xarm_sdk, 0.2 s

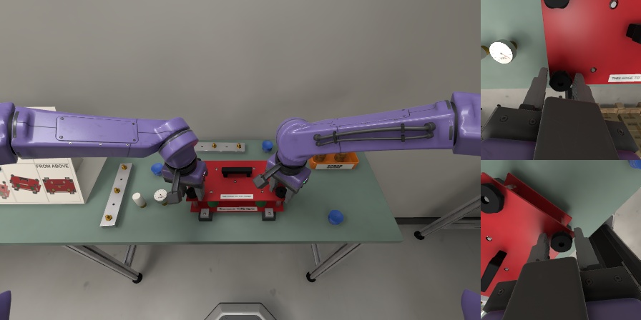R 434 -113 108, 0 0 -100, -68 -73 0, 41. L 431 132 108, 0 0 -100, -21 -98 0, 41. Base. Head 0 52. Camera 126 0 637, 62 0 -78, 0 -100 0
right.set_servo_cartesian([433.7, -112.8, 107.9, 179.9, 0.0, -43.1])
right.set_gripper_position(371)
left.set_servo_cartesian([431.3, 131.8, 108.0, -179.8, 0.0, -12.2])
left.set_gripper_position(373)
base.move(0.0, 0.0, 0.0)
head.move(0.0, 51.6)

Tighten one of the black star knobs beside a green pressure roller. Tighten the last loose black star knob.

right.set_servo_cartesian([433.6, -112.9, 107.7, 179.9, 0.0, -13.6])
left.set_servo_cartesian([431.4, 131.9, 107.8, -179.8, 0.0, 16.8])
base.move(0.1, 0.0, 0.0)
head.move(-0.2, 51.6)
